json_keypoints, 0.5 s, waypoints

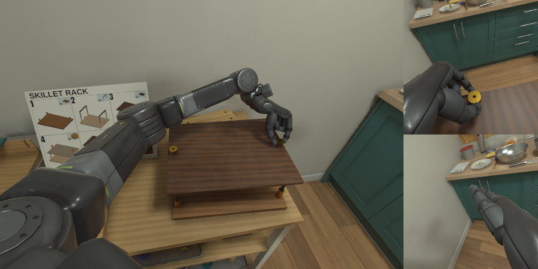R 507 -234 782, 58 58 -57, 70 -71 0, 30, tips 56 104 74, 26 144 97, 5 153 102, -18 145 97, -40 122 85. L 567 69 693, -32 -36 -88, -73 68 -1, 10, tips 17 -29 124, 16 -63 125, 7 -45 63, -10 -43 56, -22 -42 51. Base. Head 32 43. Camera 64 44 1129, 62 39 -68, 53 -85 0
{"right": {"points": [436.8, -303.2, 850.7, 489.0, -216.2, 781.9, 524.0, -251.6, 781.8], "thumb": [55.9, 103.7, 74.3], "index": [26.3, 143.8, 97.0], "middle": [4.5, 153.4, 101.9], "ring": [-17.6, 145.1, 97.1], "little": [-39.9, 122.4, 85.3]}, "left": {"points": [605.5, 112.0, 798.7, 556.4, 79.4, 693.1, 578.3, 58.9, 693.5], "thumb": [16.6, -28.9, 123.9], "index": [15.8, -63.0, 125.2], "middle": [6.7, -44.7, 63.0], "ring": [-10.1, -43.1, 56.0], "little": [-22.2, -42.2, 50.7]}, "base": [0.0, 0.0, 0.000], "head": [0.560, 0.747]}

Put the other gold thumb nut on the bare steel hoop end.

{"right": {"points": [436.9, -303.5, 850.6, 489.0, -216.5, 781.8, 524.1, -251.9, 781.6], "thumb": [55.9, 103.8, 74.2], "index": [25.9, 144.0, 96.5], "middle": [4.5, 153.0, 102.2], "ring": [-17.6, 145.3, 96.6], "little": [-39.9, 122.0, 85.7]}, "left": {"points": [607.4, 108.2, 798.0, 559.5, 75.6, 692.5, 573.0, 60.9, 692.7], "thumb": [16.8, -34.4, 122.9], "index": [16.3, -57.0, 123.7], "middle": [6.7, -44.3, 63.2], "ring": [-10.4, -42.6, 56.0], "little": [-21.6, -41.7, 50.7]}, "base": [0.1, -0.1, 0.000]}
